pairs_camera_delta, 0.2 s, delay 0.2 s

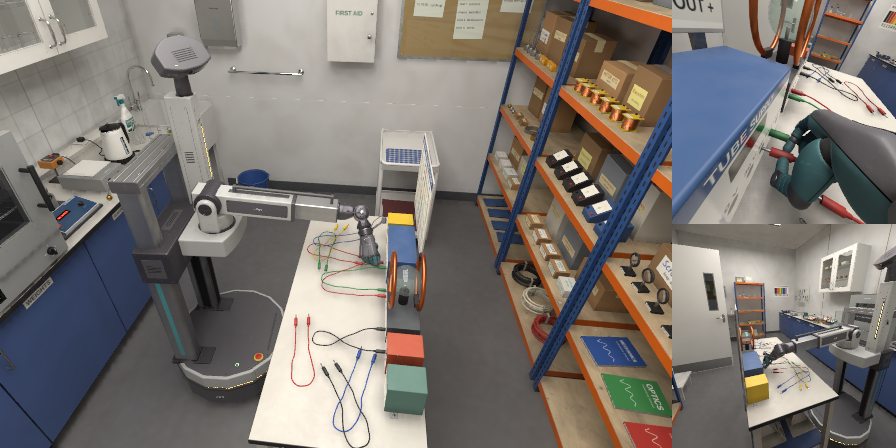R 183 172 1669, 40 78 49, -16 58 -80, 0, tips 18 36 104, 19 58 103, 7 33 72, -8 29 65, -17 31 57. Base. Camera 1152, 1 -81 -59

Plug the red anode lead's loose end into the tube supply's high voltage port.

position x=+15 y=+2 z=-1 thumb thumb_x=+3 thumb_y=+19 thumb_z=-13 index index_x=+3 index_y=-18 index_z=-13 middle middle_x=+0 middle_y=+0 middle_z=-1 ring ring_x=+0 ring_y=+0 ring_z=-2 little little_x=+1 little_y=+0 little_z=+1 | base forward=+0 left=+0 turn_left=+0.0
